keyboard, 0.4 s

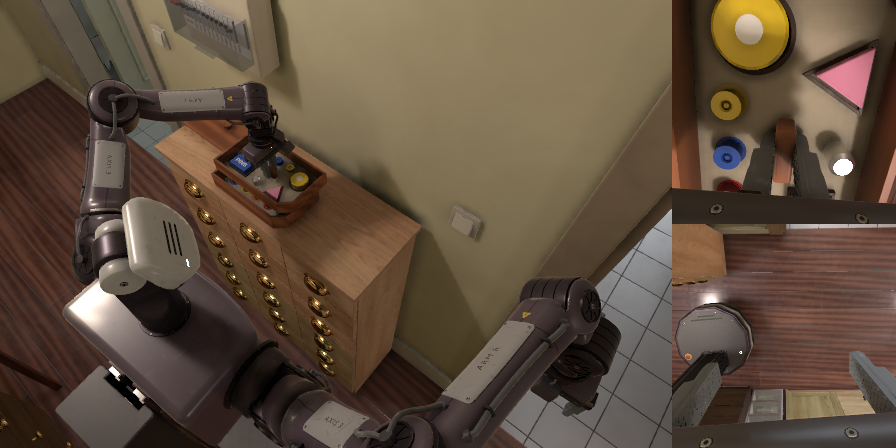R 316 808 213, 0 100 0, 80 0 -59, 110. L -207 976 848, 0 100 0, -65 0 -76, 15. Base. Camera 1087, -2 83 56, 100 2 0

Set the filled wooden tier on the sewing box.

R> w1 L> a25 f21 w9 x8
